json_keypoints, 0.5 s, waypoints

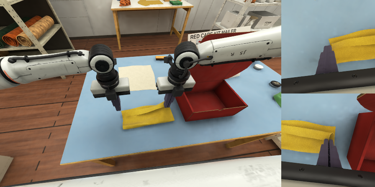R 396 -159 68, 0 0 -100, 4 -100 0, 2. L 401 73 68, 0 0 -100, 4 -100 0, 0. Base. Head -6 52. Camera 145 -7 488, 62 -6 -78, -10 -100 0
{"right": {"points": [395.5, -159.8, 187.7, 395.6, -148.7, 67.7, 396.4, -170.2, 67.7]}, "left": {"points": [401.6, 73.1, 188.3, 401.8, 62.9, 68.3, 401.1, 82.8, 68.2]}, "base": [0.0, 0.0, 0.000], "head": [-0.099, 0.902]}

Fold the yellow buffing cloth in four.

{"right": {"points": [395.5, -159.9, 187.6, 395.7, -149.5, 67.6, 396.4, -169.5, 67.6]}, "left": {"points": [383.0, 55.0, 163.4, 384.0, 26.7, 43.4, 381.9, 83.0, 43.3]}, "base": [-0.1, 0.0, 0.000]}
